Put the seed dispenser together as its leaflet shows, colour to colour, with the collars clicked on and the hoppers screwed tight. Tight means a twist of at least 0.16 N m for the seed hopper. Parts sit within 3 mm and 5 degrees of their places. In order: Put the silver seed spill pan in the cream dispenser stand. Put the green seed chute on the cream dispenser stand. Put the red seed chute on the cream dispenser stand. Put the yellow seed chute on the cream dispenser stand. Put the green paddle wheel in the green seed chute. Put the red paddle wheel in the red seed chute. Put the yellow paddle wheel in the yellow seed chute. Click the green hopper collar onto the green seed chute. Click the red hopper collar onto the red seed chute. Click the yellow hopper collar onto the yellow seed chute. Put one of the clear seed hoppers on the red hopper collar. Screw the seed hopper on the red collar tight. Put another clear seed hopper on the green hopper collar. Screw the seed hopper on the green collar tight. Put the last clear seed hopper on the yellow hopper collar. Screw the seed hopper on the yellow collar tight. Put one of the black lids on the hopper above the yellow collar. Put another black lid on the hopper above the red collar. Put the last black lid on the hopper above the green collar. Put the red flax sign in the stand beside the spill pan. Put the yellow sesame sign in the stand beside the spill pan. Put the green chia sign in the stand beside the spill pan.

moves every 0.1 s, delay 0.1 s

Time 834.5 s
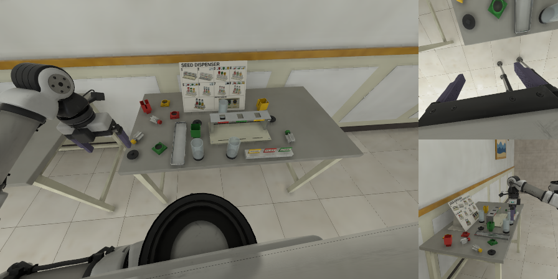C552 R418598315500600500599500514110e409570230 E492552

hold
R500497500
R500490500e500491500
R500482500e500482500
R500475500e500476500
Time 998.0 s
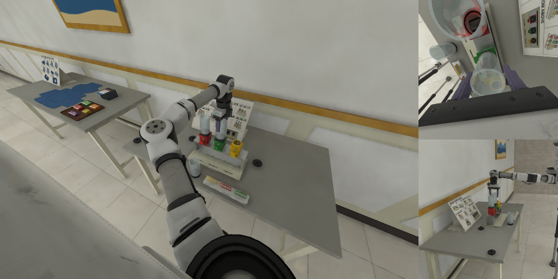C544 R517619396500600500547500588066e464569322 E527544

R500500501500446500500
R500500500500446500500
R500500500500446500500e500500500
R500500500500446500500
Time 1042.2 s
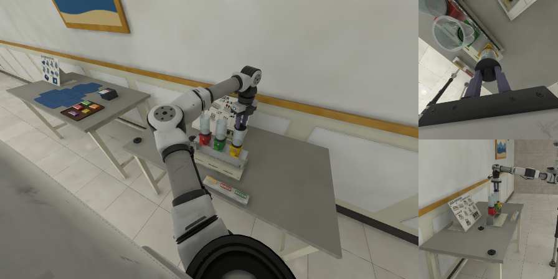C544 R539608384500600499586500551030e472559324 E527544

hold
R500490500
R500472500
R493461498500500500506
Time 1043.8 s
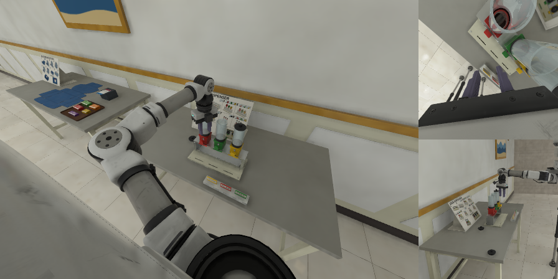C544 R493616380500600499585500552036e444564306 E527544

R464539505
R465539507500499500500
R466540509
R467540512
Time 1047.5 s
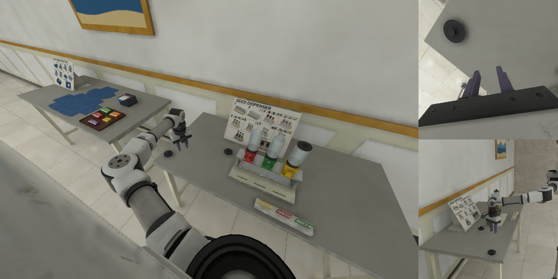C544 R461655391500600499584500554036e441586304 E527544

B500525500
B500520501
B500516501
B500511500
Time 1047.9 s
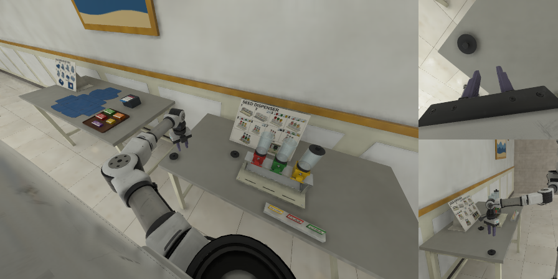C544 R461655391500600499584500554036e441586304 E527544

B500506500
hold
hold
hold
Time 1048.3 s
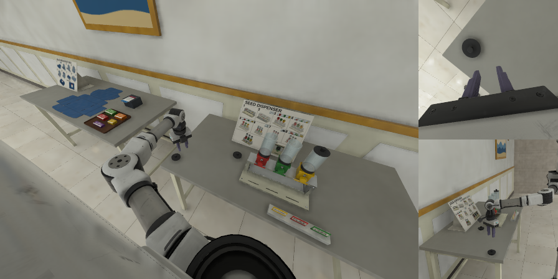C544 R461655391500600499584500554036e440586304 E527544

hold
hold
E492500
E469500
E441500
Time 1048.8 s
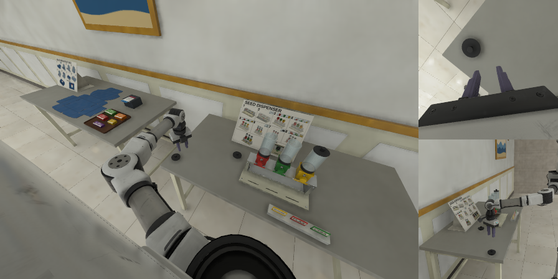C544 R460655391500600499584500554036e440586304 E527544

E422500
E426500
E449500
hold
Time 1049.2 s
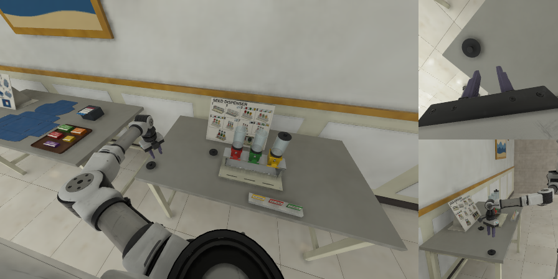C544 R419655375500600500567500574036e423586286 E512544

hold
hold
hold
hold
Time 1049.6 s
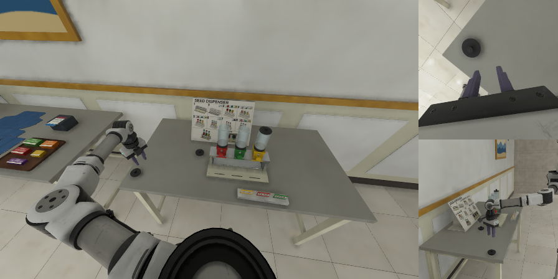C544 R406655367500600500560500580036e418586278 E507544

hold
R490505498
R479511495
R468519492
R464523492
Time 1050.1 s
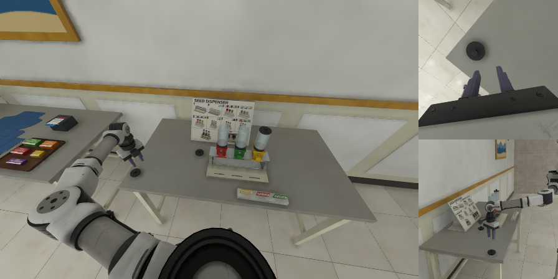C544 R401658366500600500560500580036e418587278 E507544

R473525494
R486522497
R496514499
hold
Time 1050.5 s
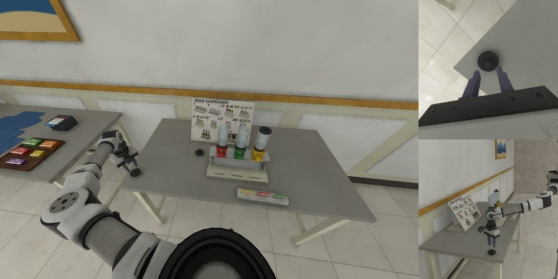C544 R391668364501600499560500580036e419592279 E507544

hold
hold
R499508501
R498517503501500500500
R499521503
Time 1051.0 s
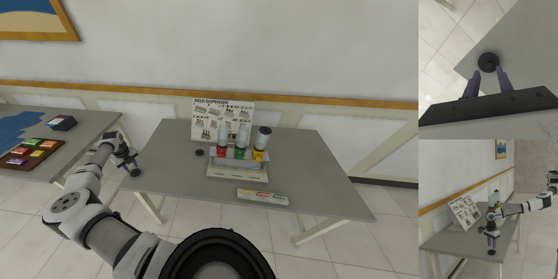C544 R391669364500600500560500580036e419593280 E507544

R500519501
R500513500
R500509499
hold
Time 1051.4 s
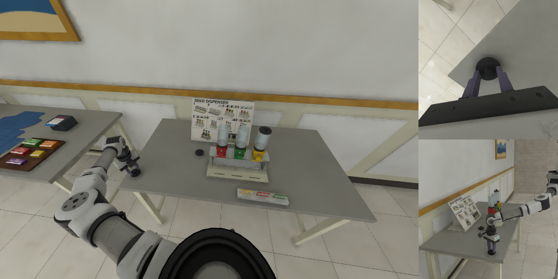C544 R391676365500600500560499580036e421597282 E507544

R500501500
hold
R500500501500500501473
hold
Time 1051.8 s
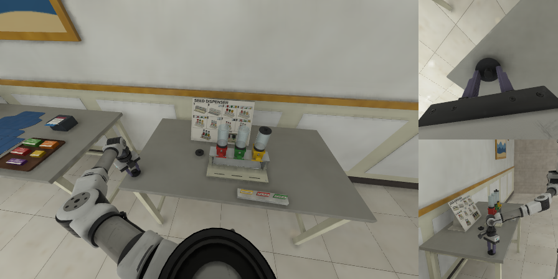C544 R391677365500600500560500580036e421597282 E507544

R500500500500500500500
hold
hold
hold
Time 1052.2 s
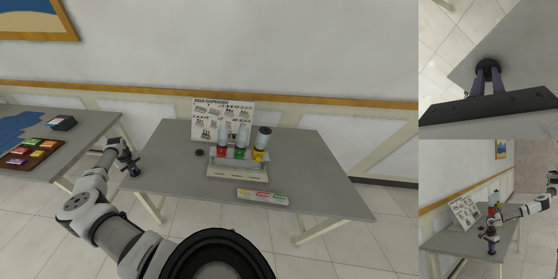C544 R390677365500600500560500580016e421597282 E507544

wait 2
R502488500500501500500
R506476501500502500500
R516463503500504500500
R527458504500505500500
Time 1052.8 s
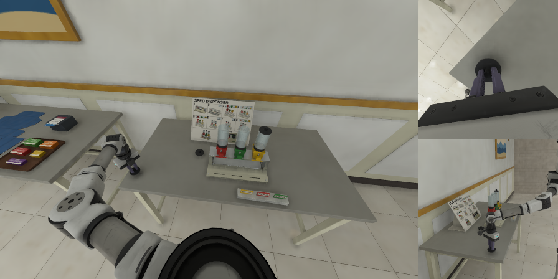C544 R392671365500600501561500579016e420595281 E507544

R535456506500505500500
R539459506500505499500
R542462506499506499500
R544465507499506500500
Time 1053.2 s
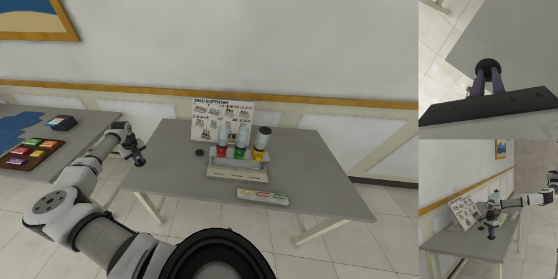C544 R407654367500600501567500574016e417585277 E507544

R545466508500506500500
R546467508500505499500
R546467507500505499500
R547469507500505499500e505487510
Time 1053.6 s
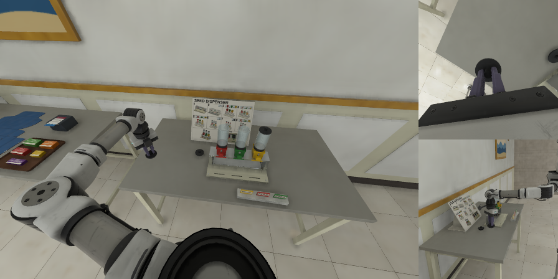C544 R425640370500600501573500569016e418577279 E507544

R547469508500506500500e507488514
R547470508500506500500
R547470508500505500500
R548471507500505500500
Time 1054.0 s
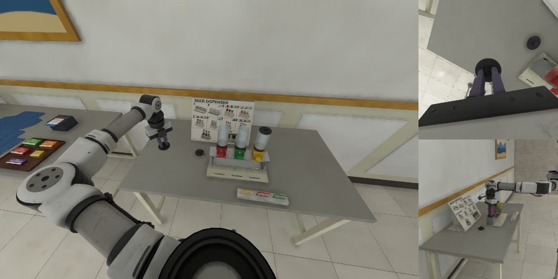C544 R445628373500600501578500562016e420572284 E507544

R549471508500506500500
R549472508499506499500
R549472508499505499500
R549473508500505500500
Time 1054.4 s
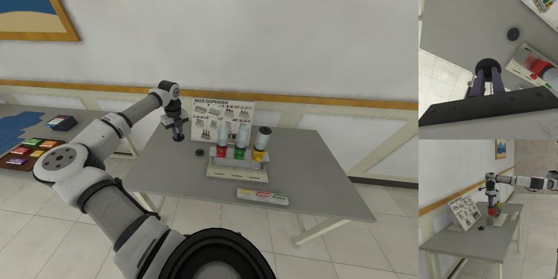C544 R465616376500600500583500556016e426565293 E507544

R549473508500505500500
R550474507500506500500
R550475508500506500500
R551477508500505500500
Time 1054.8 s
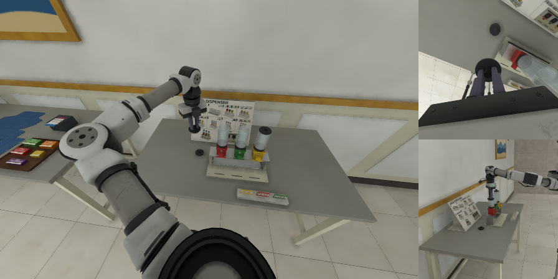C544 R485605379500600500587500549016e435559302 E507544

R552479508500505499500
R553482509500506499500
R552491509500506500500
R549502508501505500500
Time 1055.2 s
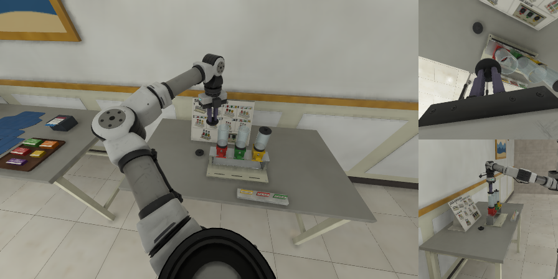C544 R507596383500600500591500543016e447555313 E507544

R533515505501504500500
R515520502
R503515500
hold
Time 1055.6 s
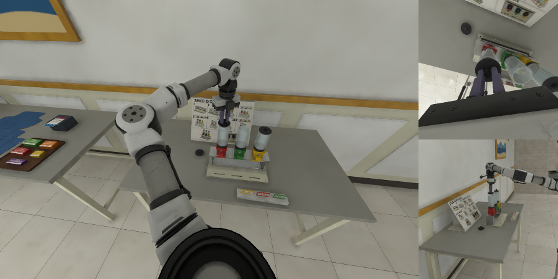C544 R518602385500600500592500538016e456556319 E507544

hold
hold
R499501500499501500500
R499503499499503500500
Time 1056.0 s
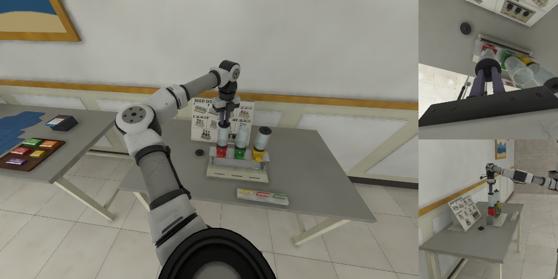C544 R518603384500600501592500538016e455557320 E507544

R500505498499503500500
R500506499
R500505500
R500505500
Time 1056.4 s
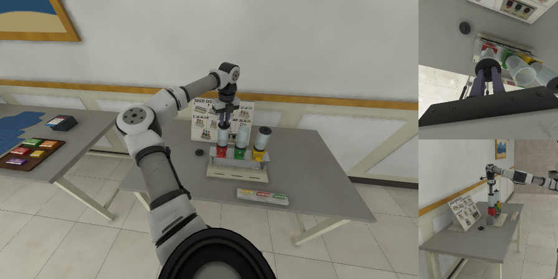C544 R518605384500600499593500536016e455558320 E507544

R500505500
R500505500
R500504500
R500505500
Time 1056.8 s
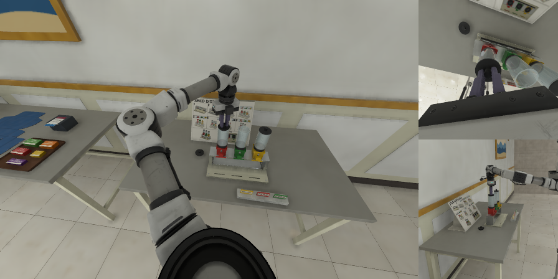C544 R518607384500600499593500536016e455559320 E507544

R500504500
hold
hold
R500502500499500500514
hold
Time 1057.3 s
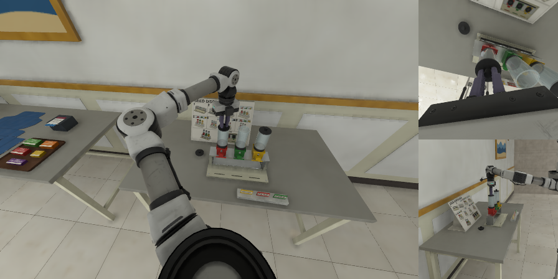C544 R518608384500600499593500536016e455559320 E507544

hold
hold
hold
hold
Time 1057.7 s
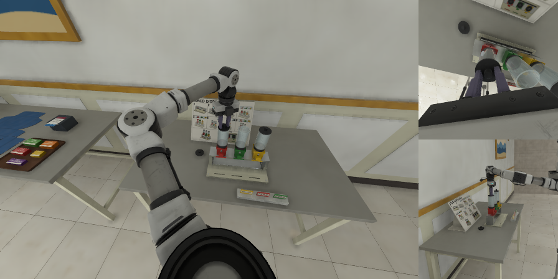C544 R518608384500600499593500536030e455560320 E507544

R500496500
R500487500
R498475501
R494463503
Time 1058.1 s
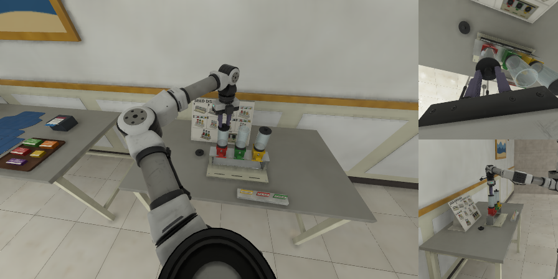C544 R518605384500600499593500536030e455559320 E507544

R487467507500500500506
R476494515
R469524521500499500500
R468541523
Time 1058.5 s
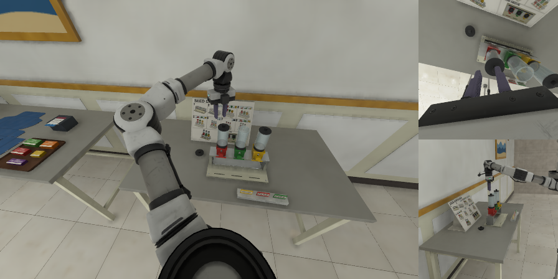C544 R511597388500600499593500536030e456554319 E507544

R471545521501499500500
R474547518
R476549516
R478550515500499500500
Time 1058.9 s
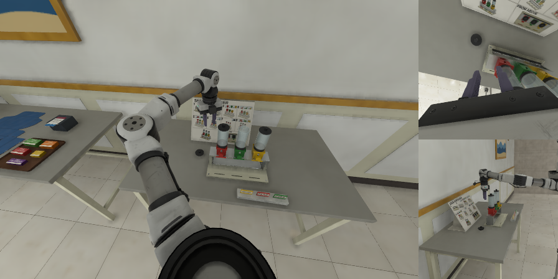C544 R499616397501600499593500537036e453564320 E507544

R479550514
R480551512501499500500
R480552510
R481553508501499501500
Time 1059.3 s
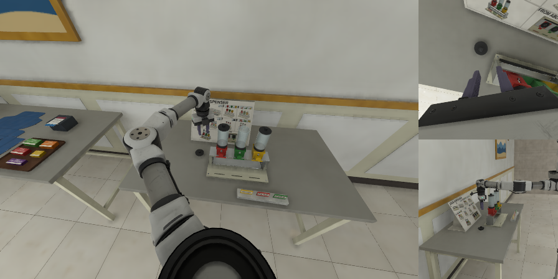C544 R491637402501600499593500538036e452575321 E507544

R483553506
R486554503
R489550502
R494539501
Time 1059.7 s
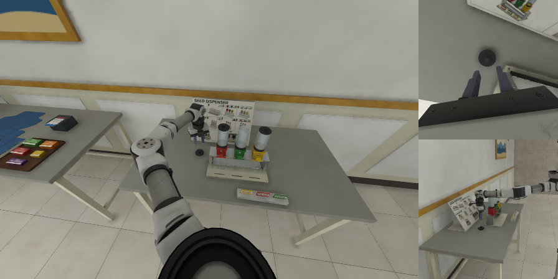C544 R484659404500600500592500539036e452586321 E507544

R498526500
R500512500
hold
hold
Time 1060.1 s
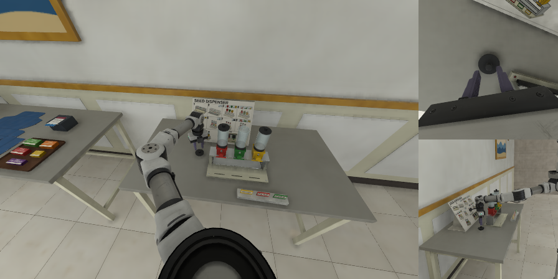C544 R483668404500600500592500538036e453592321 E507544

R501508499500499500500
R502517499
R502521499
R500519500
R500513500
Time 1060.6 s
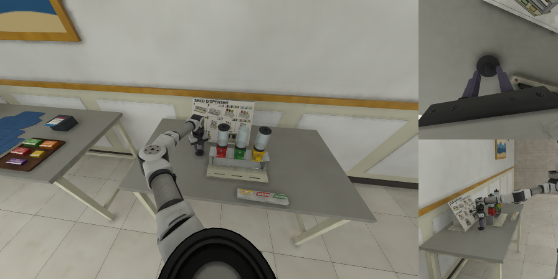C544 R484674404500600500592500539036e454595321 E507544

R500508500
R500504500
hold
hold
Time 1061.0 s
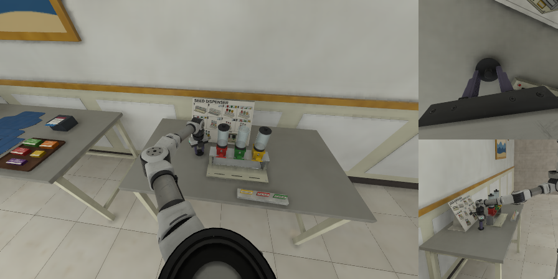C544 R484678404500600500592500539036e455597321 E507544

R500500500500500500473
hold
hold
hold
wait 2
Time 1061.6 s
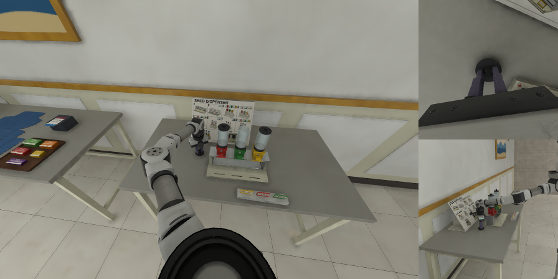C544 R484678404500600500592500539017e455597321 E507544

hold
hold
R500488500
R501476500
R505461501
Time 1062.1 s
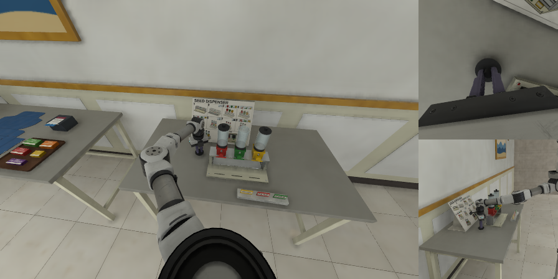C544 R484675404500600500592500539016e455596321 E507544

R510453502
R516448504500503500500
R521449505500505500500
R524451506500507500500
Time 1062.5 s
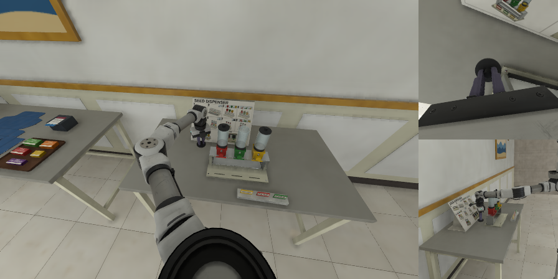C544 R489656405500600500593500537016e453587322 E507544

R526453506499508500500
R527453505499509500500
R529454505500509500500
R529455504500508500500
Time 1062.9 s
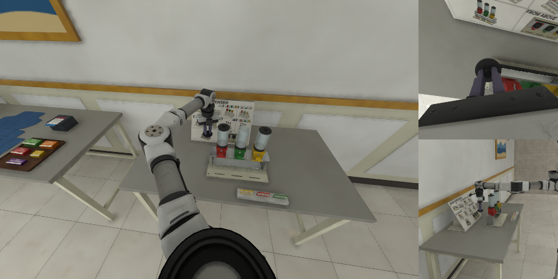C544 R499636407500600500597500526016e459577325 E507544

R531456502500508500500
R532456500500508500500
R533457498500508500500
R535459493500508500500
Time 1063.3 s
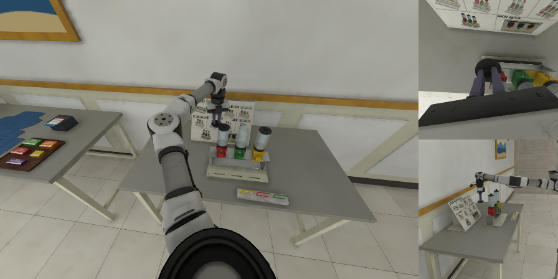C544 R512618408500600500599500515016e468568328 E507544

R536462488500509500500
R536465482500509500500
R536469476500508500500
R535475469500508499500
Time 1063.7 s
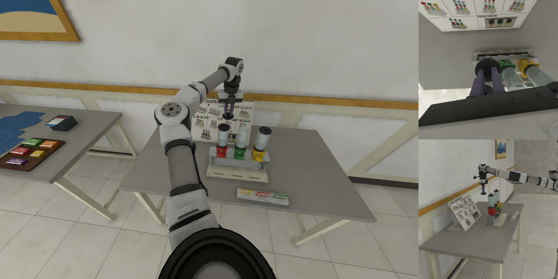C544 R527603402500600500600500502016e475560329 E507544

R533482463500508499500
R529494458499508500500
R525504458499508500500
R516514470499506500500
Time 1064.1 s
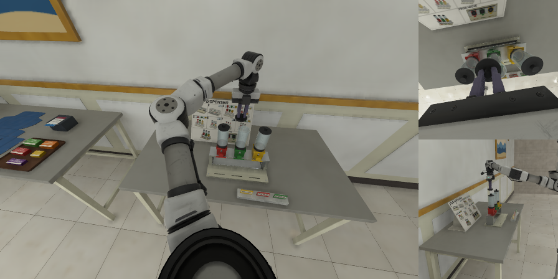C544 R540597387500600500600500491016e473555328 E507544

R507519485
R501515496
hold
hold
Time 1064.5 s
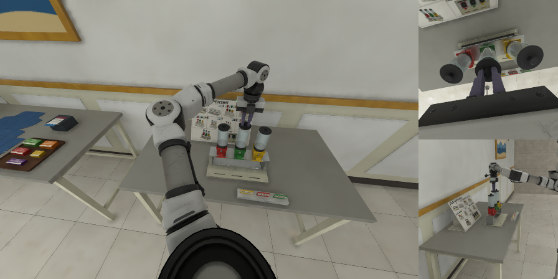C544 R543603381500600500599500487016e471557327 E507544

hold
R500501500500501500500
R500504500499503500500
R500506500
R500506500499502500500
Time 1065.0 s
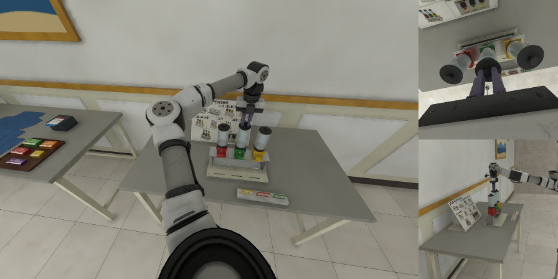C544 R543603381500600499599500486016e471558327 E507544

R500505500
R500505500
R500505500
R500505500
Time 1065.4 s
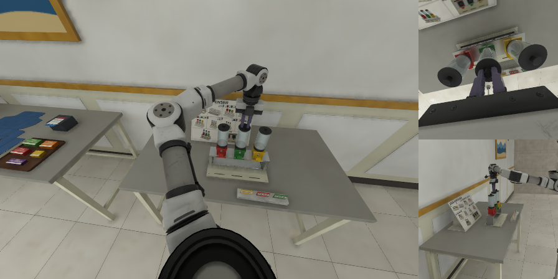C544 R543606381500600498599500484016e471559328 E507544

R500505500
R500505500
R500504500
hold
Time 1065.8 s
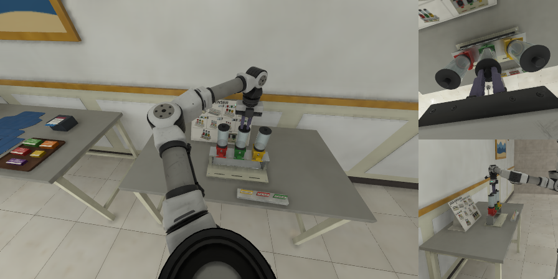C544 R543608381500600498599500484016e470560328 E507544

hold
R500502501500500500514
hold
hold
hold
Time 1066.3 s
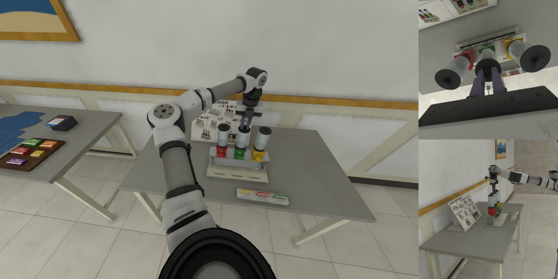C544 R543608381500600499599500484022e470560328 E507544

hold
hold
R500495500
R500487500
R500474499
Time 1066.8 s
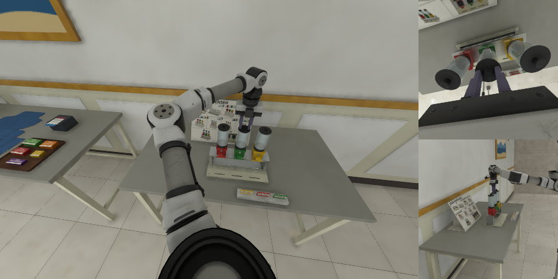C544 R543607381500600499599500484030e470560328 E507544

R501461497
R506468488502500499540
R513496474504499499540
R517522466505499499540
